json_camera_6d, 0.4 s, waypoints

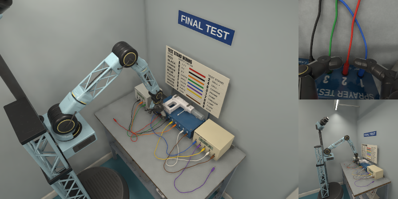R 79 136 1714, 11 67 73, -72 -46 53, 21, tips 0 -24 157, 30 125 157, 0 21 160, -30 122 159. Camera 1326, -4 -72 -69
{"arm": {"position": [0.079, 0.136, 1.714], "rotation": [-0.689, 0.586, -0.426, -0.715, -0.458, 0.528], "gripper": 0.021, "thumb": [0.000, -0.024, 0.157], "index": [0.030, 0.125, 0.157], "middle": [0.000, 0.021, 0.160], "ring": [-0.030, 0.122, 0.159]}}

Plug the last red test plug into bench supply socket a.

{"arm": {"position": [0.077, 0.129, 1.705], "rotation": [-0.684, 0.592, -0.427, -0.721, -0.460, 0.518], "gripper": 0.021, "thumb": [0.000, -0.024, 0.158], "index": [0.030, 0.125, 0.157], "middle": [0.000, 0.021, 0.160], "ring": [-0.030, 0.125, 0.156]}}
